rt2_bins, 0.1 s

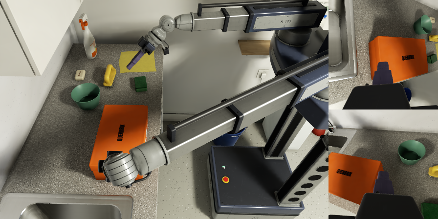R 787 3 280, 67 33 -67, 24 -94 -24, 0. L 802 463 250, 34 -51 -79, 0 -84 54, 0. Camera 620 862 945, 1 -68 -74, -100 -2 1

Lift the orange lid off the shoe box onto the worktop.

0 128 128 120 128 128 128 254 128 128 120 128 128 128 255
